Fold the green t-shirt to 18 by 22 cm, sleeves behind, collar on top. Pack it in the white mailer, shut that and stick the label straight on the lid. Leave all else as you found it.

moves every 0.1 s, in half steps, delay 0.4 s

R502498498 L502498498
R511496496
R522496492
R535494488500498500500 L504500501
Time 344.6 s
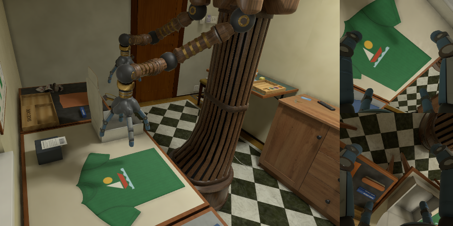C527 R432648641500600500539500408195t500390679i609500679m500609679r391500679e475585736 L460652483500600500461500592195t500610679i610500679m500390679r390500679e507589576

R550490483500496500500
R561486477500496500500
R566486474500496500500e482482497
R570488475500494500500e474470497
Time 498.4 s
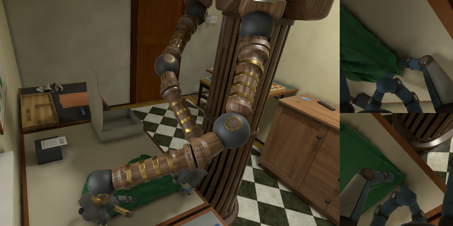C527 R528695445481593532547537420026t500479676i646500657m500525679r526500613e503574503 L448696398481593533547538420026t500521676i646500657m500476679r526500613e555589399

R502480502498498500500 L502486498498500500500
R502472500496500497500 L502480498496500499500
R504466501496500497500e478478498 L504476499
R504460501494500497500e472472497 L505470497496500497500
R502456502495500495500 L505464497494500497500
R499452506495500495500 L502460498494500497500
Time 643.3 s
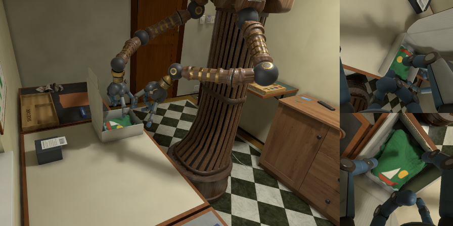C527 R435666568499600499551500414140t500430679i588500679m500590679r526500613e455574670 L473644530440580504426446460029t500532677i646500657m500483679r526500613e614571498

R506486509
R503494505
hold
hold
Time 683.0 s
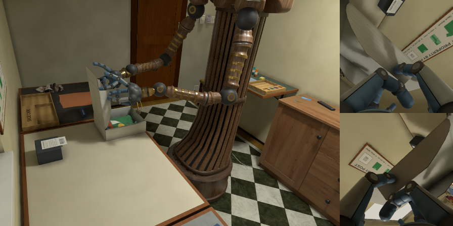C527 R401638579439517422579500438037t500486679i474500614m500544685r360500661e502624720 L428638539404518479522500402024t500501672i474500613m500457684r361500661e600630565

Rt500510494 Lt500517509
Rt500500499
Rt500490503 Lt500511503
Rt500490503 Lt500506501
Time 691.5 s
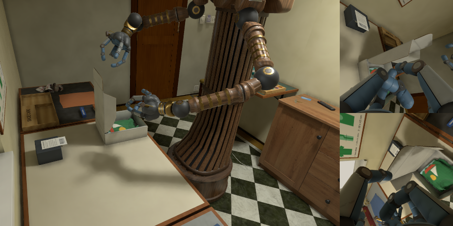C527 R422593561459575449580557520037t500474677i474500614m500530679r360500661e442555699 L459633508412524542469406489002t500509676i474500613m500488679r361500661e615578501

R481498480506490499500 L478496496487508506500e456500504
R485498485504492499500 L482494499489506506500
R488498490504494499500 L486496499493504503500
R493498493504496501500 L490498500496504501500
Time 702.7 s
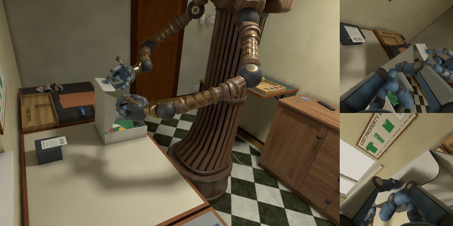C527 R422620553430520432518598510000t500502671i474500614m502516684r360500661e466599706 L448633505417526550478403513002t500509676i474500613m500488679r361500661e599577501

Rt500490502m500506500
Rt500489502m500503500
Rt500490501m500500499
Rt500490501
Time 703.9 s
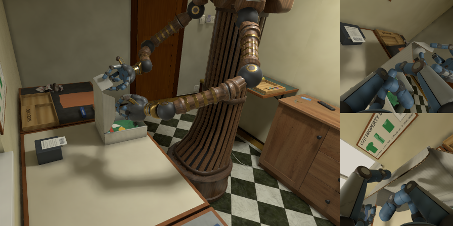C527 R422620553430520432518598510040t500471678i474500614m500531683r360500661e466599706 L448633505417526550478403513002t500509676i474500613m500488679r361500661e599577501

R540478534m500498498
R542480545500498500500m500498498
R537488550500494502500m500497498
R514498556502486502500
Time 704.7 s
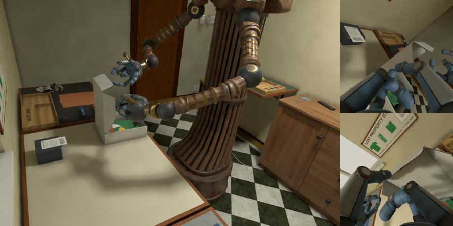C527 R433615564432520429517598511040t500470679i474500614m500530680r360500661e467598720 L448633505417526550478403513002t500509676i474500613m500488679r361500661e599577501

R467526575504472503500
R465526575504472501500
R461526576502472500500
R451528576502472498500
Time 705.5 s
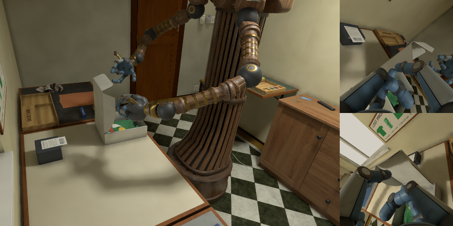C527 R421625594463521409508598520039t500471679i474500614m500530679r360500661e471583757 L448633505417526550478403513002t500509676i474500613m500488679r361500661e599577501

R449510492504478499500e457490447
R450502472504480501500e452490434
R454502465502484500500e455492426
R464500467502490500500
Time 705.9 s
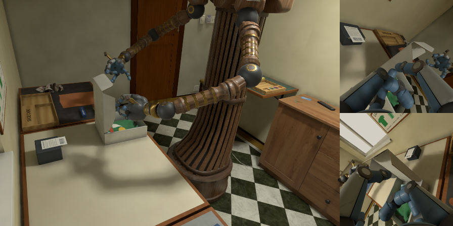C527 R408631605482523404504597523039t500471679i474500614m500530679r360500661e472584757 L448633505417526550478403513002t500509676i474500613m500488679r361500661e599577501

R476498475502494500500
R490496488
hold
hold
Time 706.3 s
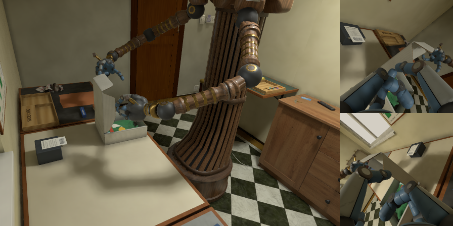C527 R397633599496525403501597525039t500471679i474500614m500530679r360500661e463582743 L447633505417526550478403513002t500509676i474500613m500488679r361500661e599576501

R502498502
hold
hold
R502498498
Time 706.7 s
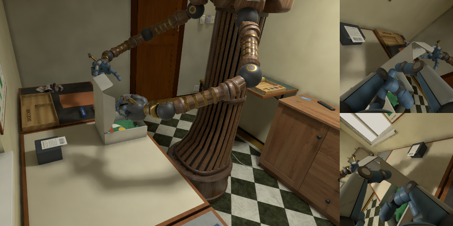C527 R395632597498526403500597526039t500471679i474500614m500530679r360500661e461581741 L448633505417526550478403513002t500509676i474500613m500488679r361500661e599576501

R502498498
hold
hold
Rt500507502m500494500
hold
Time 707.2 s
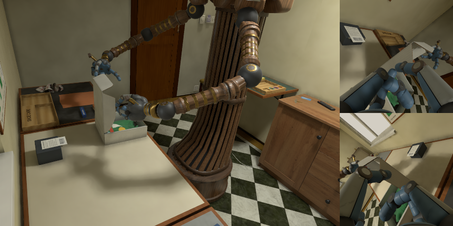C527 R395632596498526403500597526039t500471679i474500614m500530679r360500661e461581741 L448633505417526550478403513002t500509676i474500613m500488679r361500661e599577501

Rt500507502m500494500
Rt500509500m500494500
Rt500511498m500494500
Rt500510497m500494500
Rt500507497m500494500
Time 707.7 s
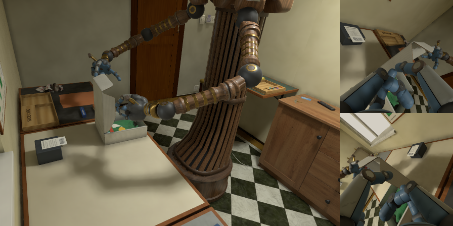C527 R395632596498526403500597526028t500477681i474500614m500525679r360500661e461581741 L448633505417526550478403513002t500509676i474500613m500488679r361500661e599576501

Rt500504498m500494500
Rt500502498m500494499
hold
hold
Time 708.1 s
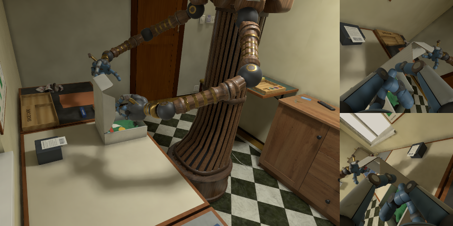C527 R395632596498526403500597526010t500488679i474500614m500518680r360500661e461581741 L448633505417526550478403513002t500509676i474500613m500488679r361500661e599576501

hold
hold
hold
R504496503
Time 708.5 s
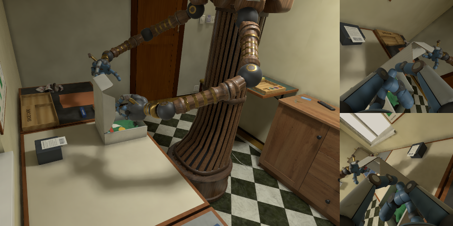C527 R395632596498526403500597526002t500491677i474500614m500513679r360500661e461581741 L448633505417526550478403513002t500509676i474500613m500488679r361500661e599576501

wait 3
R501500492 L493498505
R503502484 L484500507498500500500
R504504476502498500500 L475502514
R505504472504500501500 L470502517498500498500
R508504469504500501500 L472500521499500496500
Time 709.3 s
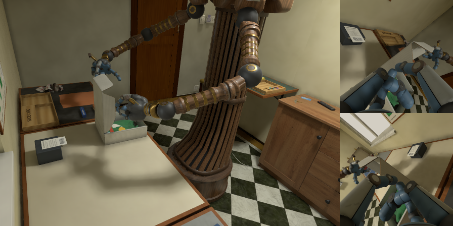C527 R395632596498526403500597526002t500491677i474500614m500513679r360500661e461581740 L447633505417526550478403513002t500509676i474500613m500488679r361500661e598577501

R510502469 L477500522496498497500
R512500472502500498500 L481500525496498497500
R515500472504500499500 L485500526
R515500474 L488498528498500498500
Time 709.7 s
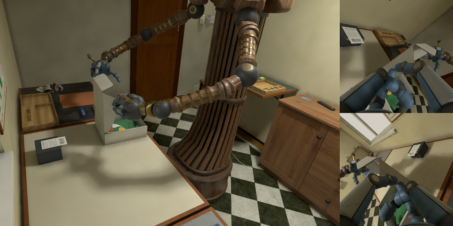C527 R396634590499528404500596528002t500491677i474500614m500513679r360500661e459581736 L441634508418527550477404514002t500509676i474500613m500488679r361500661e592576502

R519502477502500500500 L492498531
R526500483 L498498532
R533498486 L506498534
R534498490t500501499 L510500534
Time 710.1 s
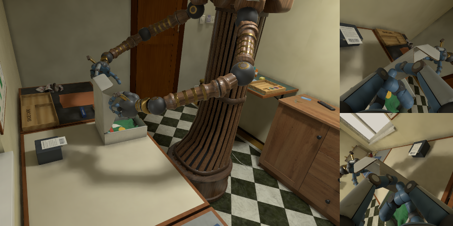C527 R398634584499530405501595530002t500491677i474500614m500513679r360500661e456579731 L437634513418530549475405516002t500509676i474500613m500488679r361500661e590575502

R532500492t500503498 L510500534t500499499
R528502493t500503497 L507500528t500499498
R519502496t500503497 L506502520t500498498
R515502499m499499500 L507502516t500499498e494496499
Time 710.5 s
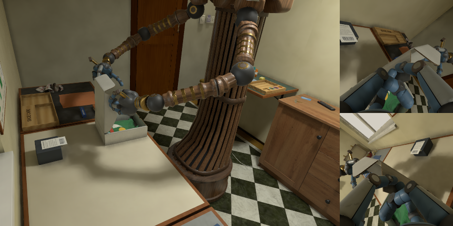C527 R404635580499531405500595531001t500492676i474500614m500513679r360500661e456579732 L436634520418531548474405516001t500508676i474500613m500488679r361500661e592575502

R514502501t500499501m498499501 L508502512e494496499
R520502504t500497503m497499501 L512502514t500501501m496499500e500502500
R525504507t500496504m495499501 L517504517t500503503m495498500e506508503
R527506509t500496504m494500501 L521506518t500503504m493497501e509510504
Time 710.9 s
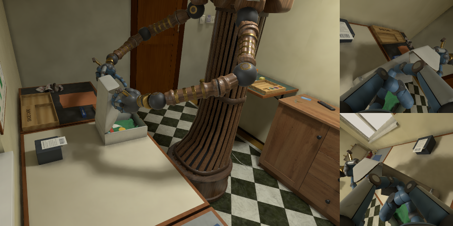C527 R408635579499531405501595531000t500495672i474500614m501512678r360500661e457580733 L438635524418531548474405516000t500506673i474500613m502488679r361500661e593575501

R527506509t500496503m494501500 L523508519t500504505e511510504
R529510510t500496502m496503499 L523510519t500504504m500499500e511510504
R529510510t500497501m500506501 L523510517t500504503m504501500e511510504
R526510511t500498499m504503500 L523510517t500504501e511510504
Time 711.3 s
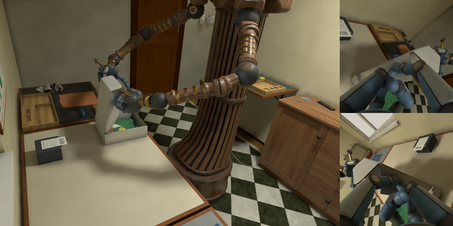C527 R412636580499531405500595531000t500493675i474500614m500511680r360500661e458580736 L441636527418531548474405516000t500506674i474500613m499488679r361500661e597576501

R524512511t500499499m504500500 L523512517t500506501e511512504
R526514511t500500498m503497499 L524512515t500507501m501501500e511512506
R524512513t500502498 L522512514t500505501e511512506
R524512513t500503499 L522514514t500499498
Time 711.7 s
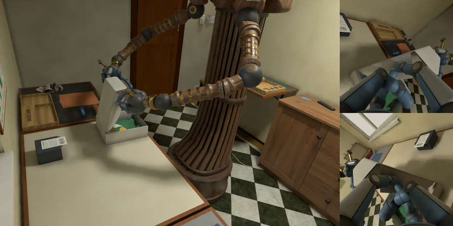C527 R417639582498531405500595531003t500492676i474500614m496515679r360500661e461582739 L446638530418531548474405516002t500508677i474500613m498486679r361500661e601577501

R524516513t500504500 L522516514t500492495
R520516514t500499503 L522514510t500494498
R520514512t500496504 L522514510t500498501
R519514510 L520514512
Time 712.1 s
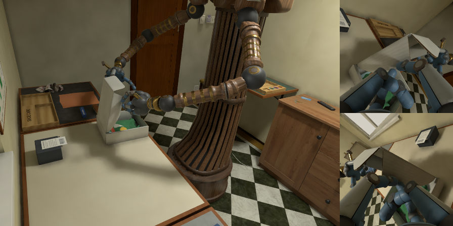C527 R422642585499531405500595531000t500493673i474500614m500513679r360500661e463584742 L451641533418530548474405516007t500514677i474500613m500487679r361500661e606580502

R517512509 L518512512t500502503
R515510509 L513510509
R511506506 L509506504t500500501
L506502503
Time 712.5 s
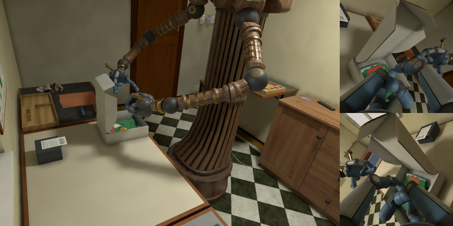C527 R426645587499531405500595531001t500492676i474500614m500513679r360500661e467587745 L455645535418531548474405516001t500508675i474500613m500487679r361500661e610582504

R502500502
hold
hold
hold
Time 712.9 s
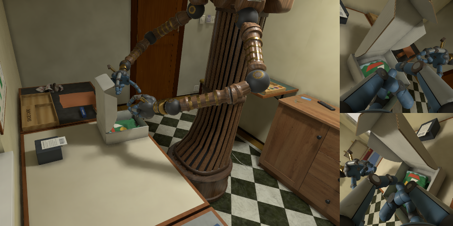C527 R429648589499530405500595530002t500491677i474500614m500513679r360500661e468588746 L457647537418531548474405516003t500510678i474500613m500487679r361500661e611584504

hold
L502498500
hold
hold
L502498500
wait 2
Lt500510502m500494500
hold
Lt500511502
Lt500511501m500494500
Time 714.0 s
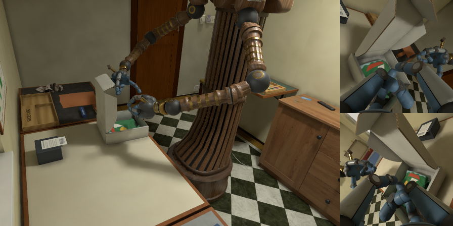C527 R429648589499531405500595531002t500491677i474500614m500513679r360500661e468588746 L457647536418531549474405516002t500509677i474500613m500487679r361500661e611584504

Lt500511501m500494500
Lt500510501m500494500
Lt500503499m500494500
Lt500499498m500494500
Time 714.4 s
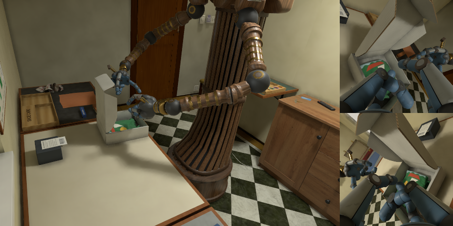C527 R429648589499531405500595531002t500491677i474500614m500513679r360500661e468588746 L457647536418531549474405516021t500522680i474500613m500482679r361500661e611584504

Lt500497497m500494500
Lt500497497
hold
hold
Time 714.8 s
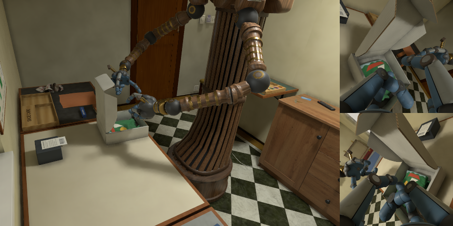C527 R429648589499531405500595531002t500491677i474500614m500513679r360500661e468588746 L457647536418531549474405516035t500529679i474500613m500475679r361500661e611584504

Rt500490502m500506500
hold
Rt500490502
Rt500490501m500506500
Rt500490501m500506500
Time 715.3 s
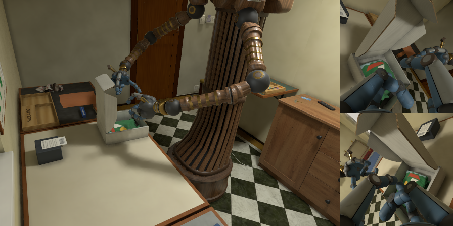C527 R429648589499531405500595531002t500491677i474500614m500513679r360500661e468588746 L457647536418531549474405516036t500526676i474500613m500471679r361500661e611584504

Rt500491501m500506500
Rt500496499m500506500
Rt500500498m500506500
Rt500502497m500506500
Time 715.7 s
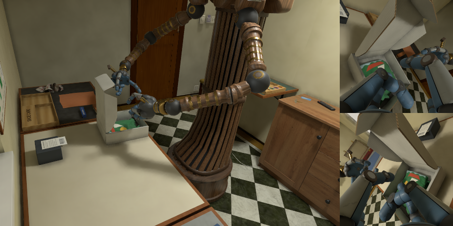C527 R429648589499531405500595531023t500477679i474500614m500519679r360500661e468588746 L457647536418531549474405516036t500526676i474500613m500470679r361500661e611584504

Rt500502498
hold
hold
R501496504498502498500 L504498501504498499500
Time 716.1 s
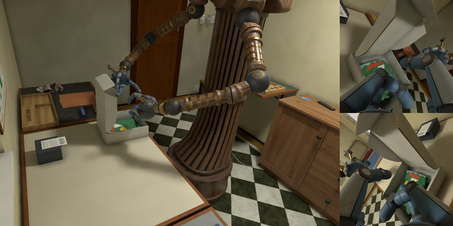C527 R429648589499531405500595531035t500472678i474500614m500526678r360500661e468588746 L457647536418531549474405516036t500526676i474500613m500470679r361500661e611584504

R499494506497504493500 L505496497507496497500
R499492508496506489500 L505492495511494496500
R498492510495510485500 L505490493515490497500
R498490512494512480500 L505490493519488496500
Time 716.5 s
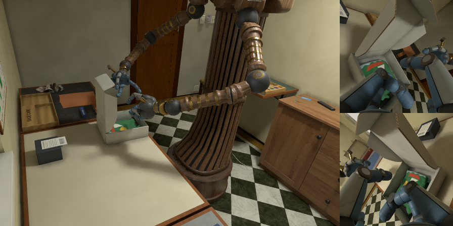C527 R429648589499531405501595530036t500473677i474500614m500530679r360500661e468589746 L457647536418530549474405516036t500526676i474500613m500470679r361500661e611584504

R497488514494512477500 L506488491523486494500
R495488515493514474500 L506488489527486495500
R493488515491516474500 L508488489530484493500
R493488513491516474500 L506488489528484493500
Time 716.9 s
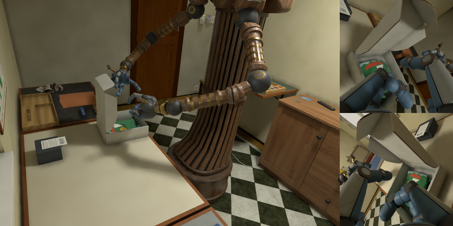C527 R428646590496528404512596527036t500473676i474500614m500530679r360500661e471590748 L458646535416528546470405504036t500526676i474500613m500470679r361500661e614584505

R493486513491514474500 L506488489528484493500
R494488511491516472500 L506488491528484493500
R494488511491516472500 L506488491528484493500
R497488507491516474500 L503488493530484493500
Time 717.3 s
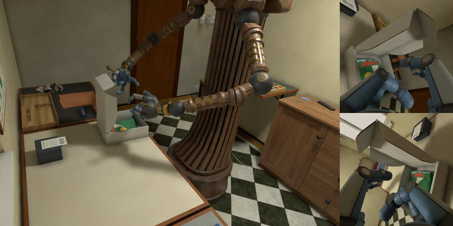C527 R426644593490523403534592519036t500473676i474500614m500530679r360500661e475593751 L459643532412523542466408481036t500526676i474500613m500470679r361500661e618586507

R495488507491516474500 L503488494530484493500
R495488505491516472500 L503490494528482493500
R493490505491516472500 L501490494527484495500
R493492503489514473500 L501490496529486497500
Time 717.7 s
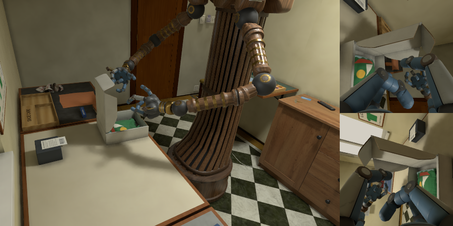C527 R424641595483520403554584508036t500473676i474500614m500530679r360500661e479595754 L460641529409520536465417457036t500526676i474500613m500470679r361500661e622588508

R494490501484512475500 L499490494529486499500
R494490501484512475500 L499492496531486500500
R492492500485510473500 L497492495531486500500
R490492500485510473500 L495492495530486502500
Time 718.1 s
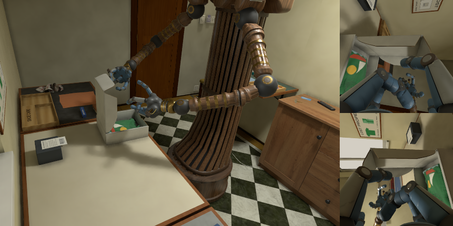C527 R422639596476518405571570495036t500473676i474500614m500530679r360500661e482598755 L460639527406517528468431436036t500526676i474500613m500470679r361500661e625591510

R490492498484512475500 L493492495530486502500
R488492498484512475500 L491492494530486502500
R489492496483512474500 L491492494530486502500
R486494497483512474500 L491494494530486502500
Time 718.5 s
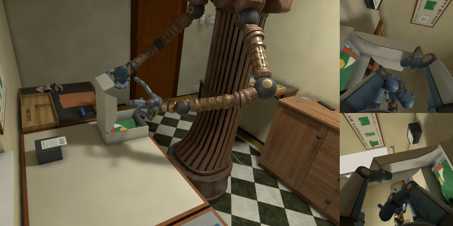C527 R420637596471512405583552481036t500473676i474500614m500530679r360500661e487603753 L459637526403512522476448418036t500526676i474500613m500470679r361500661e627597516

R484494497485512473500 L491492494530486502500
R485494495486510475500 L489492496528486501500
R489494494486510477500 L489494496526488501500
R491494496487508481500 L490496498522490500500
